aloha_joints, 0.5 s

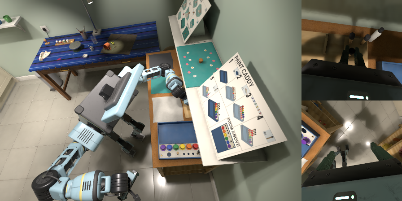R joints 8 131 37 105 126 -84 35, 469 -334 233, 0 0 -100, 0 -100 0, 110. L joints 89 62 -51 120 37 -92 70, 579 388 96, 63 32 -71, 43 -90 -2, 17. Torso joints 305. Base. Camera 672 -261 1127, -35 41 -84, 87 48 -12
[1.551, 1.082, -0.883, 2.086, 0.639, -1.604, 1.213, 0.15, 0.131, 2.284, 0.640, 1.836, 2.194, -1.467, 0.617, 1.00, 0.305, 0.000, 0.000, 0.000]

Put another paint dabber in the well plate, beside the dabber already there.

[1.599, 1.073, -0.853, 2.086, 0.684, -1.657, 1.181, 0.11, 0.131, 2.285, 0.640, 1.836, 2.194, -1.467, 0.617, 1.00, 0.305, 0.000, 0.000, 0.000]
